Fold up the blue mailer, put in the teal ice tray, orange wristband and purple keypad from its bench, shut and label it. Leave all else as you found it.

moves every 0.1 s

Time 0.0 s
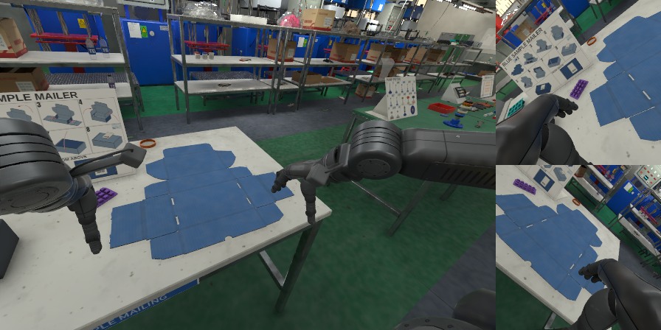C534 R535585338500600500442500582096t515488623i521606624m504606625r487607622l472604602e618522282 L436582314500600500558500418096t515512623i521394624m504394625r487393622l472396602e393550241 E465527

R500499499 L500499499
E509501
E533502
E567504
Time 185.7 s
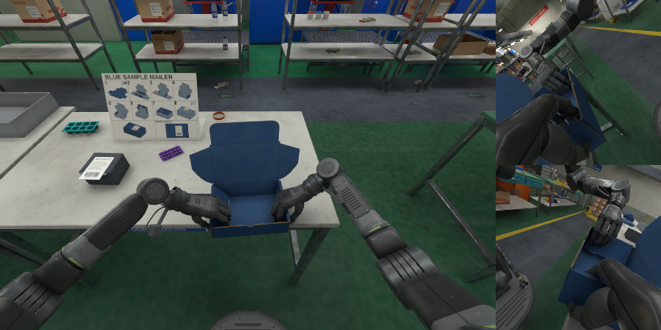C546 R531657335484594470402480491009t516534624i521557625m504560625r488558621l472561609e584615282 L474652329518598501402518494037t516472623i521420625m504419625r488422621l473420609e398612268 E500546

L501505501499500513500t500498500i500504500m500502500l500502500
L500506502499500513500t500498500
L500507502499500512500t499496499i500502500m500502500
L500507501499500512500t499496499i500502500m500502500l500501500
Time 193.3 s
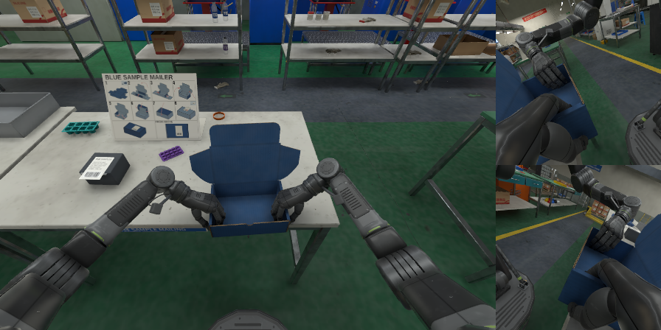C546 R531657335483594470402480491009t516534624i521557625m504560625r488558621l472561609e583615283 L472657330520593471402520495007t516463623i520441624m504440624r488442621l472437609e406611279 E500546

L499519499t500497499i500498501m500498501
L499518499494499501500r500499500
Lr500499500
L499517498t499497499l501500500
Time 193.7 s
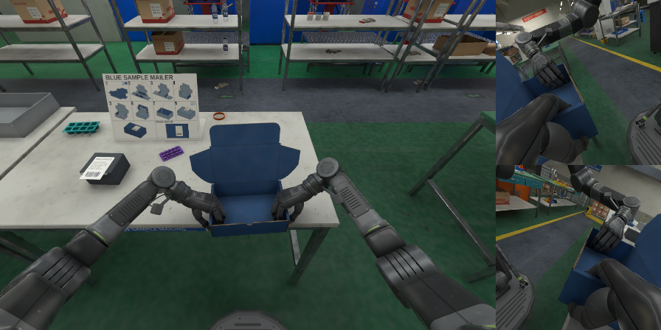C546 R531657335483594470402480491009t516534624i521557625m504560625r488558621l472560609e583615284 L472657331521594472402520496010t517463623i520439625m504438625r488441621l472437609e406611280 E500546

hold
R501515496t500508498i499497499 L498515497t499494499i500501500m500501500
R502508496493501499500t501520493i499491496m500496498r500498499l501500500 L498508497493499500500t501482493i500507497m500504498r500502499
R503501499495501500500t503532485i499484493m500493497r500497499l501499500 L498500499494499499500t503469485i500514494m500507497r500504499l501501500
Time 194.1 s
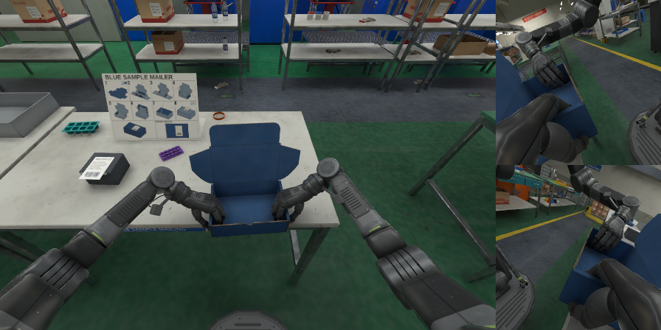C546 R531657334484594470402480492005t515536623i521556625m504558624r488557621l471560609e583615282 L472657330521594473402520496006t516462623i520441624m504441623r488442621l472437609e405611278 E500546

R502499510495502501500t505535481i499482491m500492496r500496499 L498499513495499499500t504466482i500515494m500508497
R501500522495504501500t505535481i499480491m500493497l502498500 L498500528496500499500t504466482i500515494r501503499l501502500
R500501530496505501500r500497499 L498501537496501499500i499516494m500506498r501504499
R500502533497505501500 L498502540497501499500
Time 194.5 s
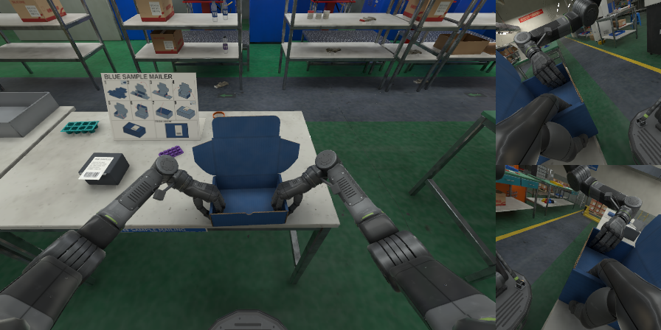C546 R531656343483593468402480494003t516538623i519556625m504556623r488556621l472559609e580611288 L471656341519593470402520499003t517461623i521442624m504442623r488443621l473439609e412608286 E500546

R500502533498505501500l501498500 L498503540497501499500t503467481l500502500
R500502530499505501500t504532484i501482492m501495498 L498502536498501499500t503468483i499514494
R500501518501505501500t502525489i501486494m501497499r500498500l500499500 L499501523501499499500t502472486i500512495m501504498
R499499505504504500500t501517493i499491496m500498499r500499500 L500499508504497500500t501480491i500509497m501503499r500502499
